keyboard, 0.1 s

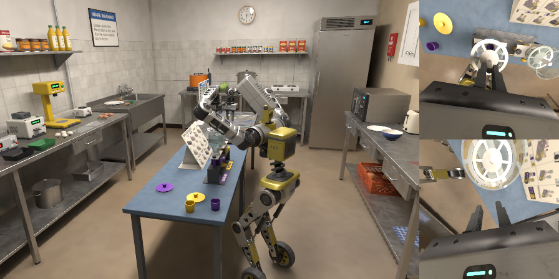R 144 523 2023, 0 100 0, -89 0 45, 30. L 25 466 1754, 0 100 0, 33 1 94, 13. Base. Camera 875, -1 32 95, 100 2 0

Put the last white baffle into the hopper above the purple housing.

L> d2 f3 w1 x13
